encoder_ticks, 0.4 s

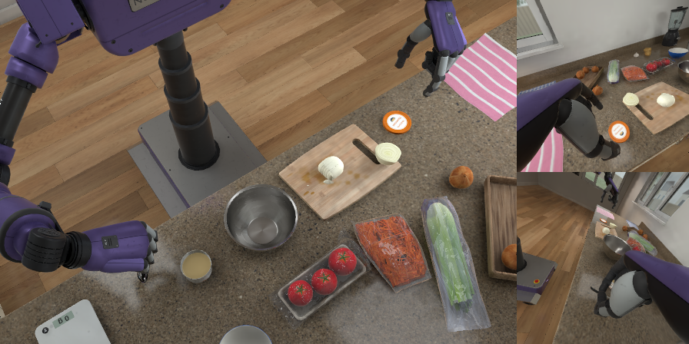R joints 47 53 -27 90 99 -94 -45, 687 -477 1011, -15 7 -99, 29 96 3, 0, tips 29 70 196, 33 92 198, 11 77 123, -18 71 109, -38 70 99. L joints 44 83 -36 107 97 -55 22, 701 552 1090, -4 -42 -91, -100 9 0, 78, tips 27 -10 218, 26 -153 219, 11 -76 130, -17 -70 116, -37 -69 104. Torso joints 504. Camera 1431 -454 2400, -47 25 -85, 55 83 -6
2584,2656,1744,3073,3177,981,1536,0,29,70,196,33,92,198,11,77,123,-18,71,109,-38,70,99,2553,2989,1634,3266,3153,1426,2299,78,27,-10,218,26,-153,219,11,-76,130,-17,-70,116,-37,-69,104,504

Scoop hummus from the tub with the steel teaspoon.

2676,2530,1697,2905,3224,902,1712,0,30,74,194,33,89,196,11,76,124,-17,71,109,-37,69,99,2554,2988,1634,3265,3154,1423,2298,78,27,-10,218,26,-153,219,11,-76,130,-18,-70,115,-37,-69,105,504
